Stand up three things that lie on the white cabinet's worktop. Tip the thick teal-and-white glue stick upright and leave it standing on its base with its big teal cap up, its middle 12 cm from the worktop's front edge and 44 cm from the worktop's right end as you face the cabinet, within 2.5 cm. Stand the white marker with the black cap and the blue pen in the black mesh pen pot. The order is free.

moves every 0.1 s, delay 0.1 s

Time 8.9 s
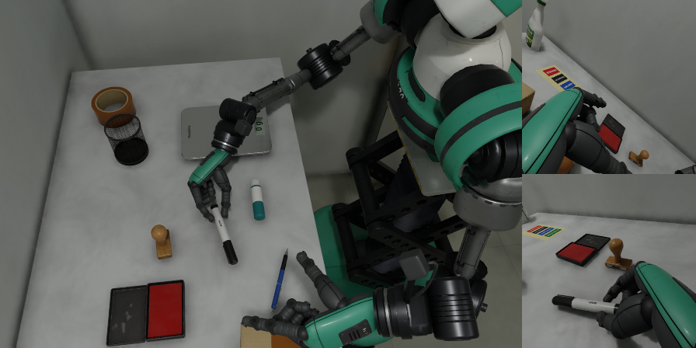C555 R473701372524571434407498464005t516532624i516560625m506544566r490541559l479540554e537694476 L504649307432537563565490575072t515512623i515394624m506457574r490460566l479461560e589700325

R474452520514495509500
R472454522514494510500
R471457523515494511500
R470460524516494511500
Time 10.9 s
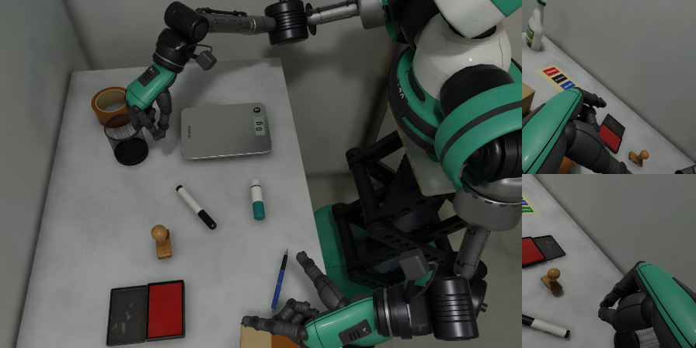C555 R447664394503598479418490444000t515538625i518549625m506544571r490540563l479539557e513660476 L504649307432537563565490575072t515512623i515394624m506457574r490460566l479461560e589700325

R504516498494498494500t500479500i498527502m500500503r500500502l500500502
R505520497491498491500t500477500i498528501m500500504
R505523496489497489500i499522498r500500502l500500502
R505523496488497488500i499509498
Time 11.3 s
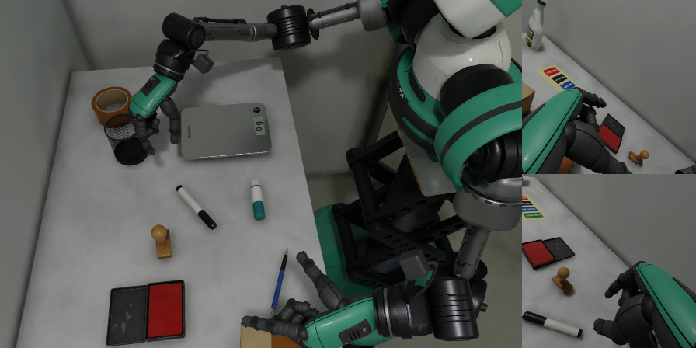C555 R449671393513594470418493443027t515518625i515575627m506544574r490540565l479539559e515664476 L504649307432537563565490575072t515512623i515394624m506457574r490460566l479461560e589700325

R505524496488497488500t500498500i500501499
R506525496488497488500
R506527496488497488500
R505529496488497488500
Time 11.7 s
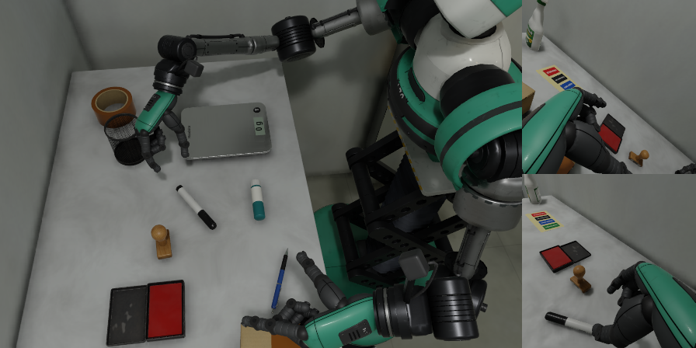C555 R451681391530584455420496440033t515514625i515579626m506544575r490540566l479539560e518671475 L504649307432537563565490575072t515512623i515394624m506457574r490460566l479461560e589700325

R505533496489497488500
R504537497490497489500
R503535498492498492500
R502527499495498495500
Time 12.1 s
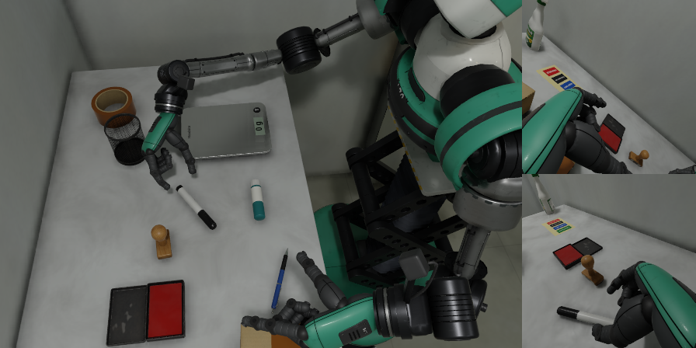C555 R453694389545571445423500437033t515514625i515579626m506544575r490540566l479539560e522677472 L504649307432537563565490575072t515512623i515394624m506457574r490460566l479461560e589700325

R502516500497499497500
R501506500
hold
hold
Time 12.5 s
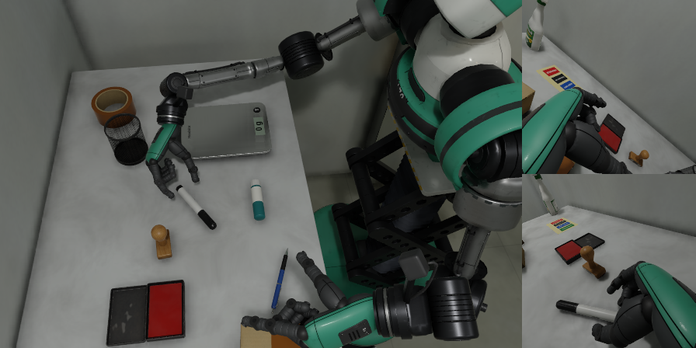C555 R454700388548567443424500436033t515514625i515579626m506544575r490540566l479539560e523680470 L504649307432537563565490575072t515512623i515394624m506457574r490460566l479461560e589700325

R500500500t500504500i500496500
R500502500t500506500i500495500
R500504500i500495500
R500506499t501505499i501495499m500500499l500500499
R500506499t500502500i500499500m500499500l501500500
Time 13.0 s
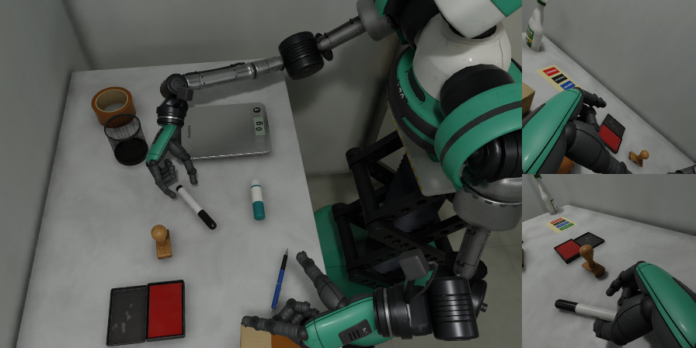C555 R454701388548567443423500436025t515519625i515574626m506544575r490540566l479539560e523680470 L504649307432537563565490575072t515512623i515394624m506457574r490460566l479461560e589700325

R501506500
R501506500
R500506500
R500505500m500501500
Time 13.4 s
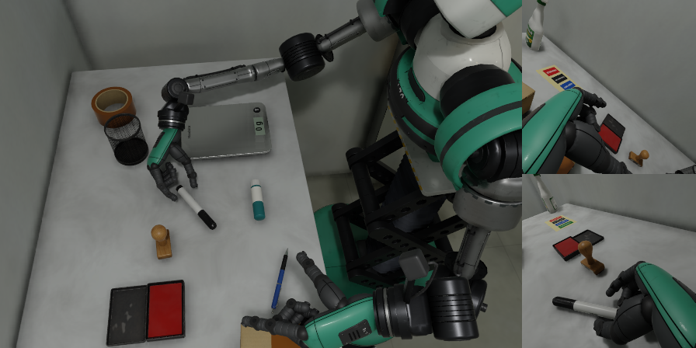C555 R454704388548567443423500436023t515521625i515574626m506543575r490540566l479539560e524680469 L504649307432537563565490575072t515512623i515394624m506457574r490460566l479461560e589700325

R500505500
R500506500
R500506500
R500505500
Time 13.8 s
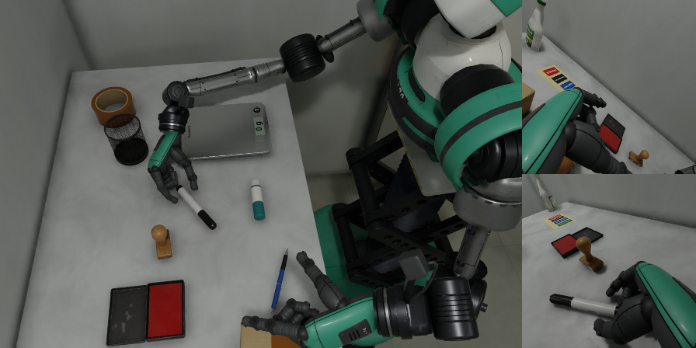C555 R454707388548567443423500436023t515521625i515574626m506544574r490540566l479539560e524681469 L504649307432537563565490575072t515512623i515394624m506457574r490460566l479461560e589700325

R500505500
R500506500
R500499500
R501499500t499500499
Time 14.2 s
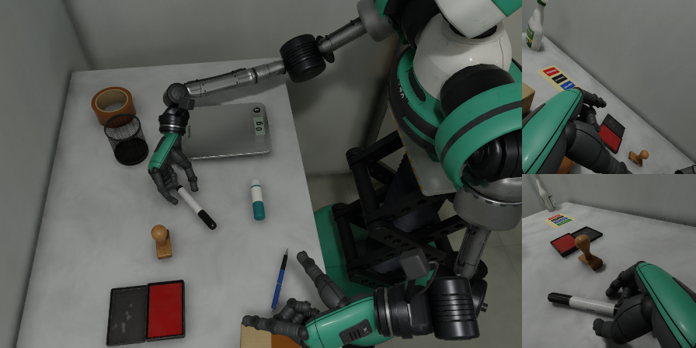C555 R454708388548567443423500436023t516521625i515574626m506544574r490540566l479539560e524681468 L504649307432537563565490575072t515512623i515394624m506457574r490460566l479461560e589700325

hold
hold
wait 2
Rt500502501i500496500
Rt500504501i500494500
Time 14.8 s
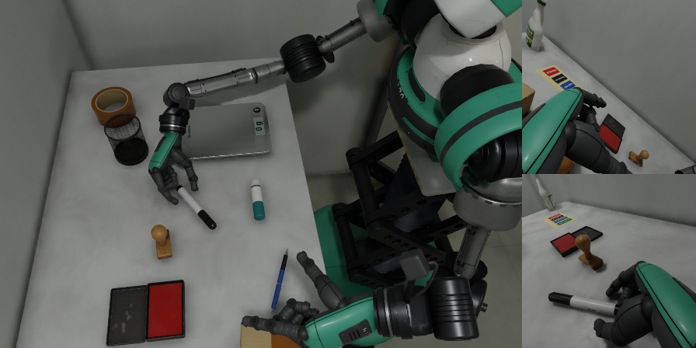C555 R454707388548567443423500436023t515520624i515574626m506544574r490540566l479539560e524681469 L504649307432537563565490575072t515512623i515394624m506457574r490460566l479461560e589700325

Rt500504500i500493499
Rt500506500i500493500
Rt500505500i500494500
Rt500505500i500495500
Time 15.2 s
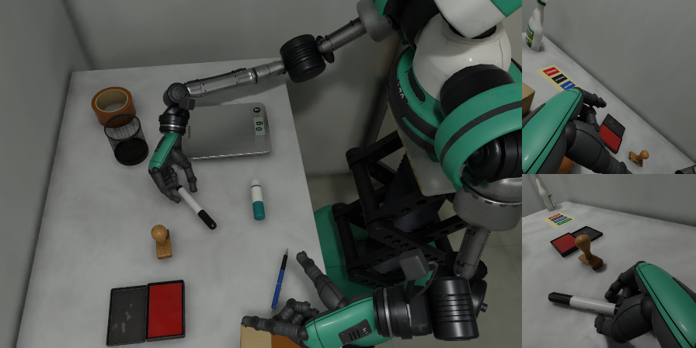C555 R454707388548567443423500436015t515525625i515567625m506544574r490540566l479539560e524681469 L504649307432537563565490575072t515512623i515394624m506457574r490460566l479461560e589700325

Rt499505500i500494500
Rt499505500i500494500
Rt500505500i501494500
Rt500503499i501497499
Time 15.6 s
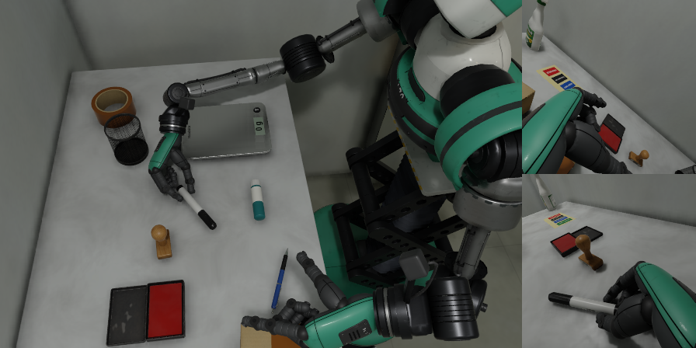C555 R454707388548567443423500436007t515530625i515560626m506544575r490540566l479539560e524681469 L504649307432537563565490575072t515512623i515394624m506457574r490460566l479461560e589700325

Rt500507497i501493497m500500498r500500499l500500499
Rt501511496i502489496m500500497r500500497l500500497
Rt501507498i501493498m500500497
Rm500500497r500500497l501500497
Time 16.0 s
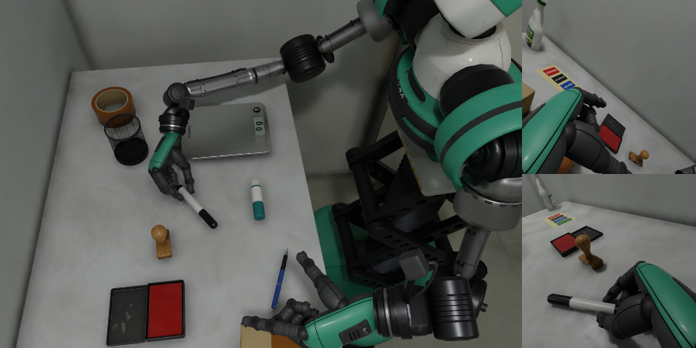C555 R454707388548567443423500436005t515531624i516559625m506544573r490540564l479539558e524681469 L504649307432537563565490575072t515512623i515394624m506457574r490460566l479461560e589700325

Rm500500497r500500497l501500497
Rm500500497
hold
R500498500501500500500m500500497r500501498l500501499
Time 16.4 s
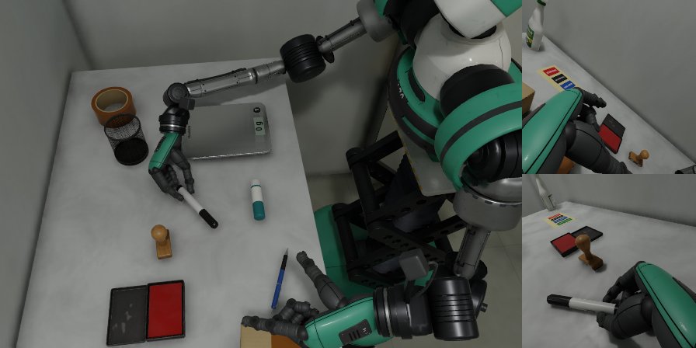C555 R454707388548567443423500436005t515531624i516559626m507544569r490540560l479539555e524681469 L504649307432537563565490575072t515512623i515394624m506457574r490460566l479461560e589700325

R498489502502500502500
R496478504504500504500
R492464507507500506500m500500499r499501499l500501499
R489456511510500508500
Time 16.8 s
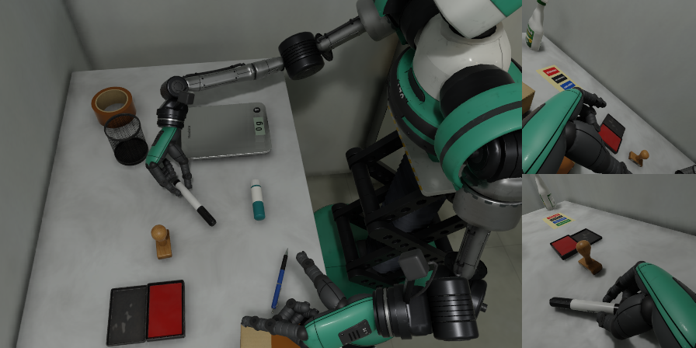C555 R453702389545571446423500436005t515531624i516559626m507544566r490541559l479540554e523680470 L504649307432537563565490575072t515512623i515394624m506457574r490460566l479461560e589700325

R485450514512500510500t501507498m500500499r499501499
R483452516513500511500t501509498i501491497m500500498r500501499l500501499
R482454516514500512500t501510497i501490496r500501498
R482458516515500512500t501506499i501493498
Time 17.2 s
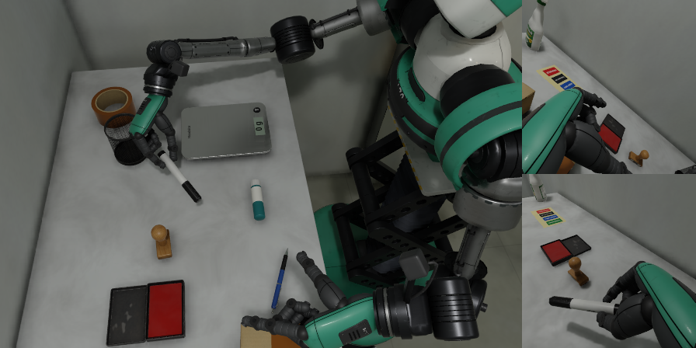C555 R446683395534585459423500436005t515531624i516559626m507544565r490542558l478541552e518670473 L504649307432537563565490575072t515512623i515394624m506457574r490460566l479461560e589700325

R482462517515500512500i501494498r500501500
R482465517514500512500
R482468516514499512500t501507498m500500501r500500501
R483470515515499513500
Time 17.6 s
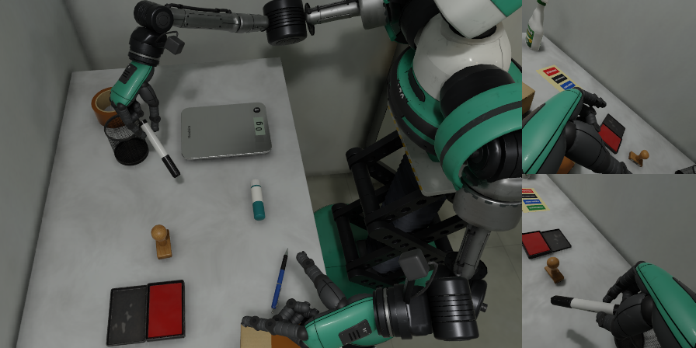C555 R439668403519596477423500436006t516531625i516559625m507544564r490543557l478542552e512657473 L504649307432537563565490575072t515512623i515394624m506457574r490460566l479461560e589700325

R484473514515500513500
R484476514515500512500
R484479514514500512500
R484481514514500513500
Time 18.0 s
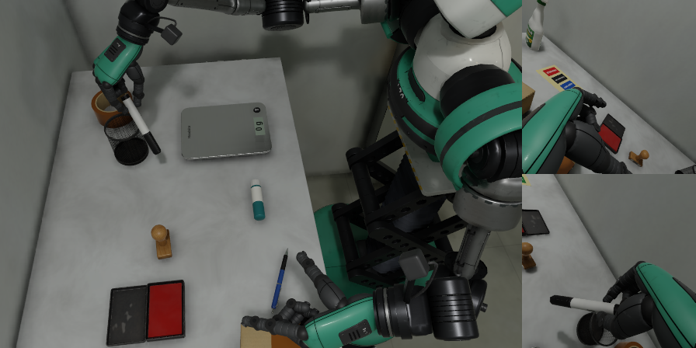C555 R431658410502600498423500436005t516531624i516559625m507544565r490542558l478542552e510647471 L504649307432537563565490575072t515512623i515394624m506457574r490460566l479461560e589700325

R485485514514500513500
R485487513515500512500
R485491513515500512500
R484493513514500512500
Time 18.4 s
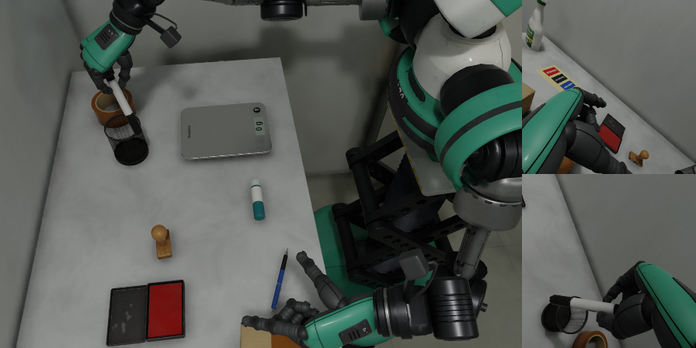C555 R424652416484597519423500436005t516531624i516559625m507544565r490542558l478542552e509641471 L504649307432537563565490575072t515512623i515394624m506457574r490460566l479461560e589700325

R485498513514500512500
R485501512513499511500
R488505510510499509500
R491505508507500507500e500501506
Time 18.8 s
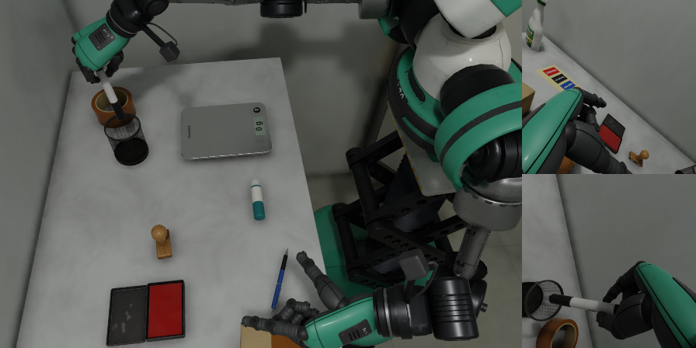C555 R417651422469588536423500436005t516531624i516559625m507544565r490542558l478542552e509639471 L504649307432537563565490575072t515512623i515394624m506457574r490460566l479461560e589700325

R496504505504500504500
hold
hold
hold
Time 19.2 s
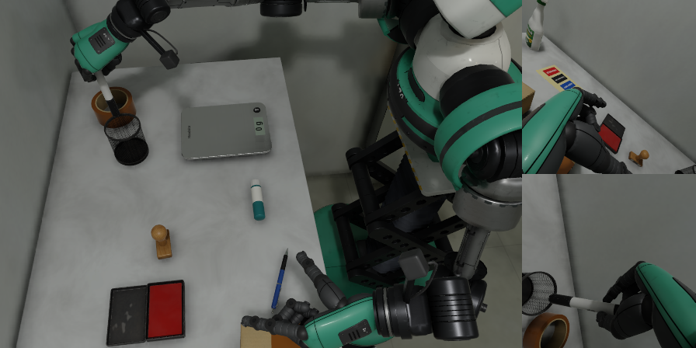C555 R415652424465585541423499436005t516531624i516559625m507544565r490542558l478542552e509639473 L504649307432537563565490575072t515512623i515394624m506457574r490460566l479461560e589701325

R501508498
R502517497499500499500
R503529498
R502536499499500499500
R501542499499500499500
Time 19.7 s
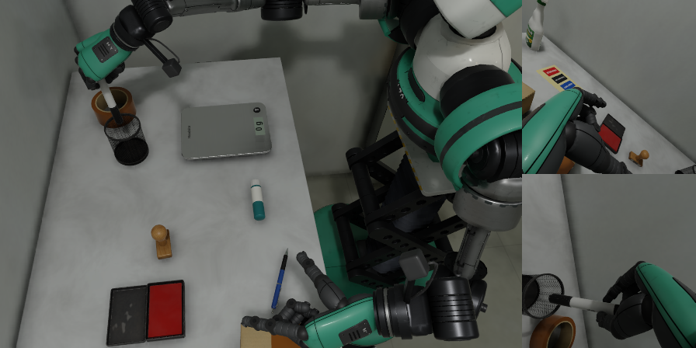C555 R416659423466585540423499436005t516531624i516559625m507544565r490542558l478542552e510643473 L504649307432537563565490575072t515512623i515394624m506457574r490460566l479461560e589701325

R501541499499500499500
R501533500
R500524501
R500517501
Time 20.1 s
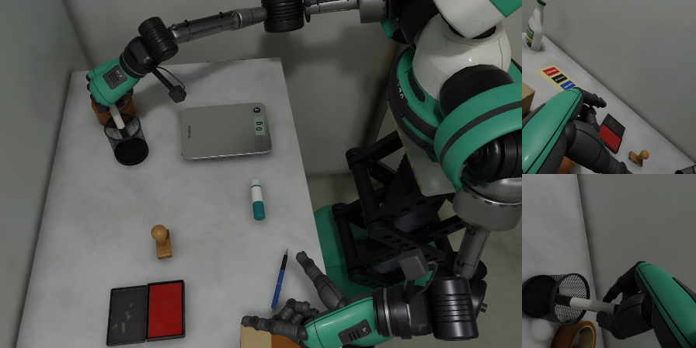C555 R416675422467586539423500436005t516531624i516559625m507544565r490542558l478542552e511651475 L503649307432537563565490575072t515512623i515394624m506457574r490460566l479461560e589701325

R500513501
R501508500
hold
hold
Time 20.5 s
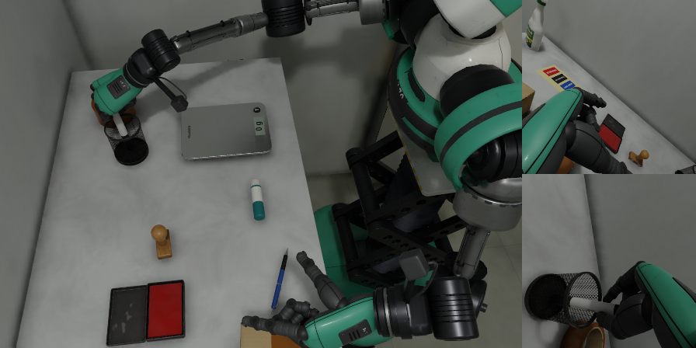C555 R416681423467586539423500436005t516531624i516559625m507544565r490542558l478542552e511654475 L504649307432537563565490575072t515512623i515394624m506457574r490460566l479461560e589701325

hold
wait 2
R500498500
hold
hold
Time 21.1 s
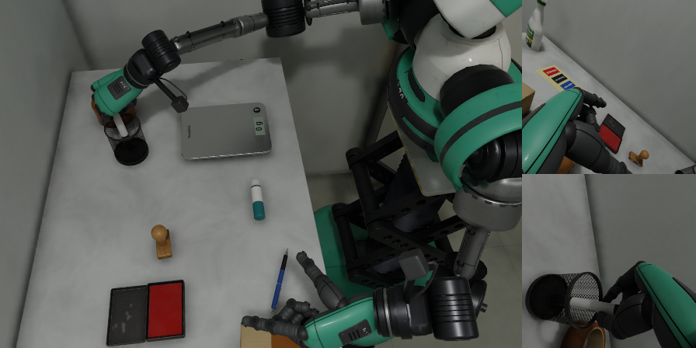C555 R416681423467586539423500436005t516531624i516559625m507544565r490542558l478542552e511654476 L504649307432537563565490575072t515512623i515394624m506457574r490460566l479461560e589701325

hold
Rt500505499i501495499
R500499500t500502500i500498500
Rt500499500i500501500
R501498500t500499500
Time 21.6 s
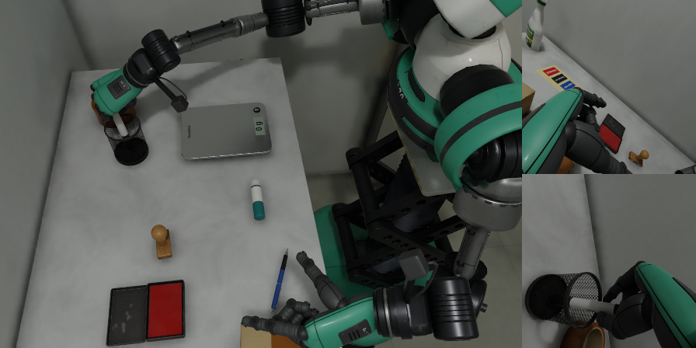C555 R416680423467586539423500436006t516531624i516560626m507544565r490542558l478542552e511654475 L504649307432537563565490575072t515512623i515394624m506457574r490460566l479461560e589701325

R501498500t500498500i500502500
R501497499t500498500i499502500
R502492498t500495500i499507500m500500501r500500501l500499501
R503486496t500490500i500512500m500500502r500500502l500498504
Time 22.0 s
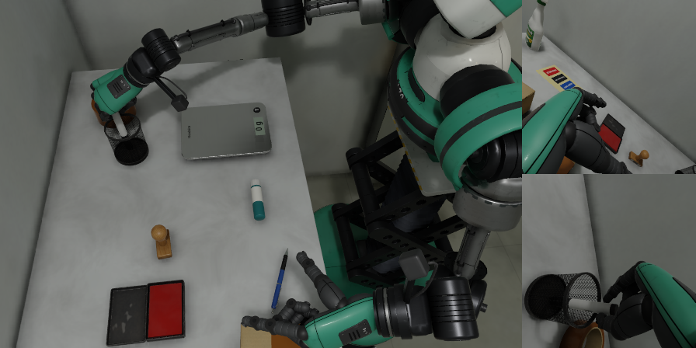C555 R416680422467586539423500436009t515529625i516561626m507544565r490542558l478542552e511654475 L504649307432537563565490575072t515512623i515394624m506457574r490460566l479461560e589701325

R505477494t500490500i500512500l500500503
R507471491t500494500m500498505r500497504l500500503e496484496
R507472492m499499507r500498504
R505479494l500500502
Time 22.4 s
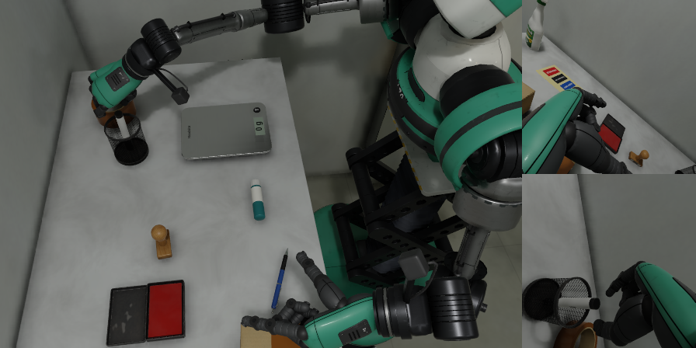C555 R418671420467586539423500436025t515519625i515574626m507544568r490541561l478541556e511650475 L504649307432537563565490575072t515512623i515394624m506457574r490460566l479461560e589701325

R502489498r500500502
Rr500500502
R500500500r500500502l501500501
Rr500500502l501498502
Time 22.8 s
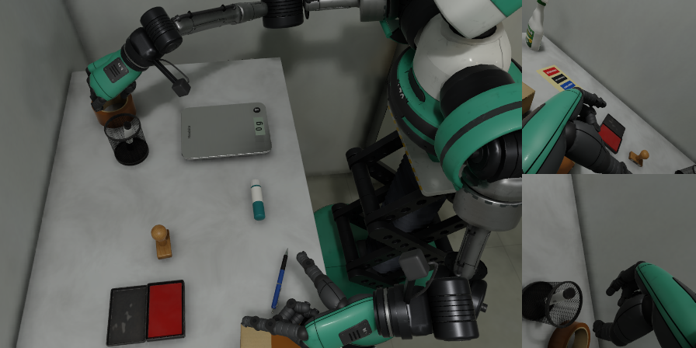C555 R420666419467586539423500436026t515518625i515575626m506543574r490540564l478541557e510647474 L504649307432537563565490575072t515512623i515394624m506457574r490460566l479461560e589701325

Rl500499501
Rl500499501
Rt500499500i500502500
Rt499493501i499509501
Rt499482501i499519500
Rt500475499i500525498
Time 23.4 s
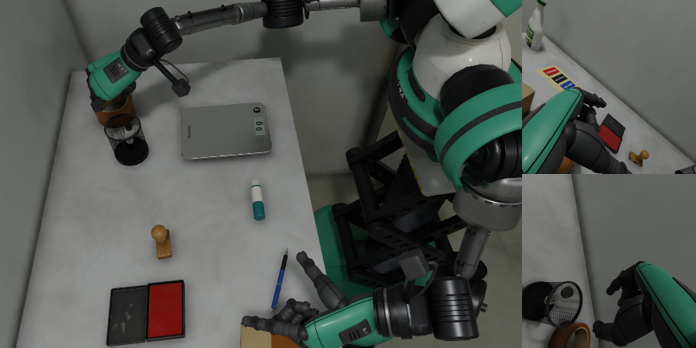C555 R420666418467586539423500436029t515517625i515579626m506543574r490540566l478539559e510647474 L504649307432537563565490575072t515512623i515394624m506457574r490460566l479461560e589701325

Rt501477497i501520497
hold
hold
hold
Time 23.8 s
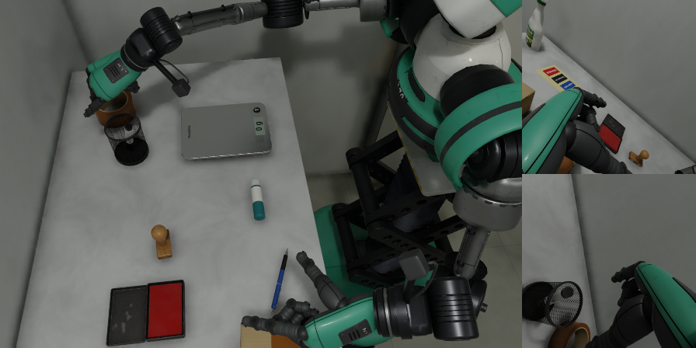C555 R420666418467586539423500436069t515490623i515605624m506543574r490540566l478539559e510647474 L504649307432537563565490575072t515512623i515394624m506457574r490460566l479461560e589701325

hold
hold
R509503494498502499500t500504501i500495501
R518506487495504499500t500513502i500489502
R529509478492506498500t500515501i500485499
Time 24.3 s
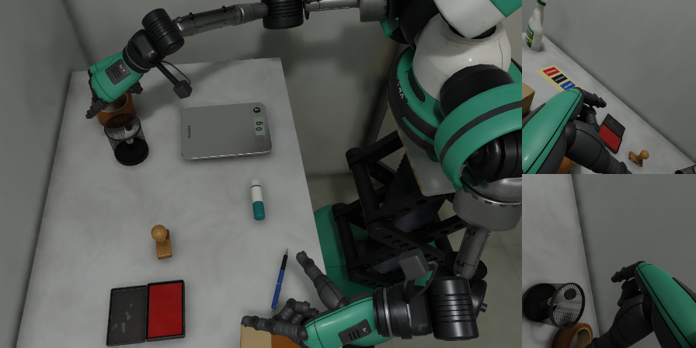C555 R422667417468587538422499437068t516490623i515602625m506543574r490540566l478539559e510647474 L504649307432537563565490575072t515512623i515394624m506457574r490460566l479461560e589700325

R536510472490508498500t500514495i500487494
R540511468489509497500t500512489i500488488
R542511467488510497500t500512483i501489484
R542510468488511496500t500510487i501490489
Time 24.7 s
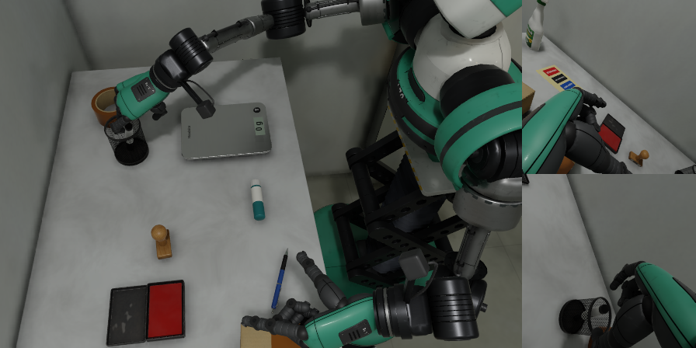C555 R436671405475592528416493447038t516510617i516582616m506543574r490540566l478539559e511654474 L504649307432537563565490575072t515512623i515394624m506457574r490460566l479461560e589701325

R542510468488511496500t501511493i501490495
R542510468487511497500t499502500i499501501
R543510468486511497500t500505498i500496498m500500499r500501498l501500499e506516487
R543511468486511496500t500503499i500496499m500500501r500501500l501500500e507516486
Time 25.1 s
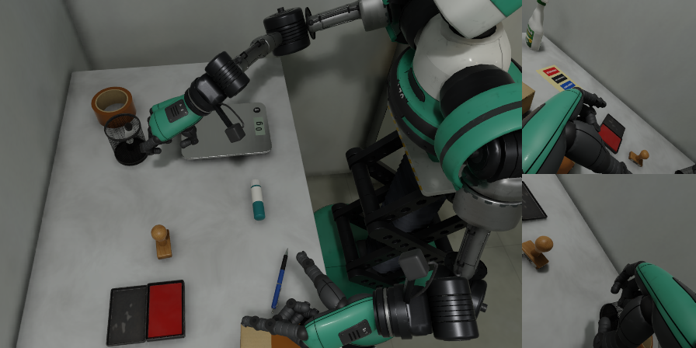C555 R454676391482597514408488462025t516519608i516575609m506543574r490540566l478539559e514661469 L504649307432537563565490575072t515512623i515394624m506457574r490460566l479461560e589700325

R543511468487511496500i501495499
R543512468486512496500t501502500r500500501
R542512468486512497500t500499500
R542514468486512497500t500502499i500497499m500500499r500500499l500500499
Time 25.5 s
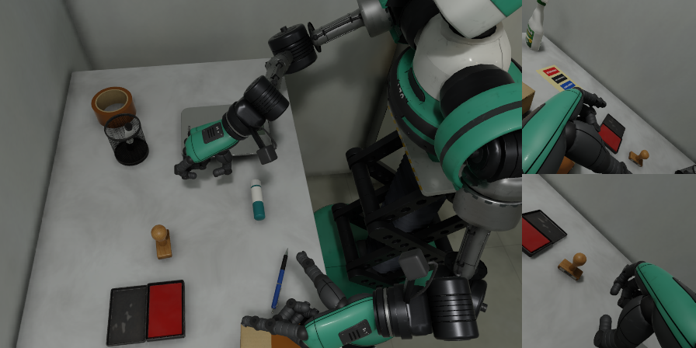C555 R472681378488599497403487481018t517523606i517570607m506543575r490541566l479539559e517669463 L504649307432537563565490575072t515512623i515394624m506457574r490460566l479461560e589700325

R542514469486512497500t500501500i500499500m501500500r500499500l500500501e514517480
R542516470485512496500i500498500l500500501e509508485
R541518470485512496500i500501501e503499488
R540520471486512496500e500495488
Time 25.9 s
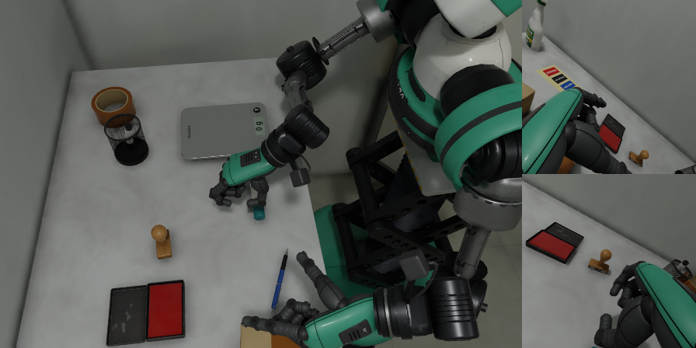C555 R489687364490597479401490500016t517524606i517568607m507543574r490540566l479539560e522675455 L504649307432537563565490575072t515512623i515394624m506457574r490460566l479461560e589700325

R539523472486511496500r500501500e500494487
R536526474486511496500m499500500e500494487
R533528477487511497500e500493487
R524526483490509497500e500495489
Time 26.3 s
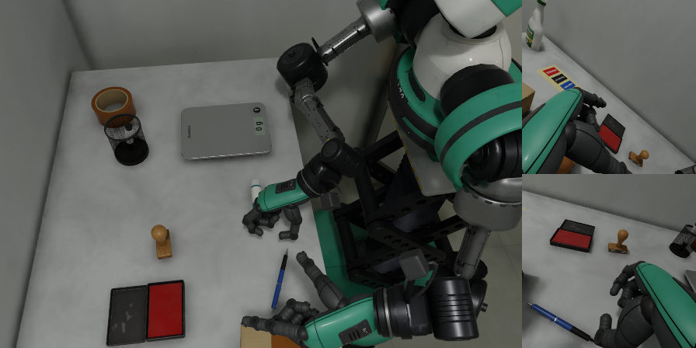C555 R504697352490592462402496517017t517524606i517569608m506543574r490540566l479539560e522673450 L504649307432537563565490575072t515512623i515394624m506457574r490460566l479461560e589700325

R515521490493506498500e500496493
R507512495496503499500e500498498
hold
hold
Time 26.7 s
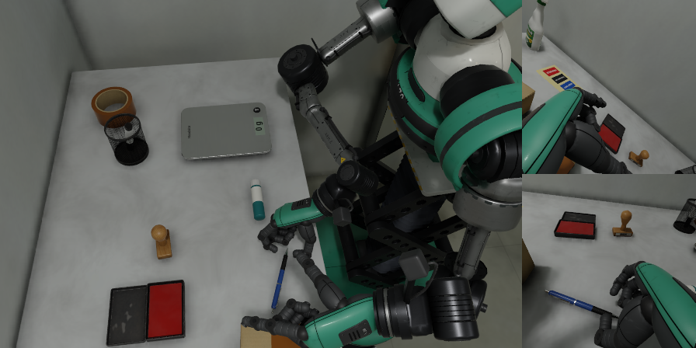C555 R510704348488588455403500525017t517524606i517569608m506543574r490540566l479539560e523671446 L504649307432537563565490575072t515512623i515394624m506457574r490460566l479461560e589700325

hold
R500500500
R500502500
R500505500
R500506501
R500506501
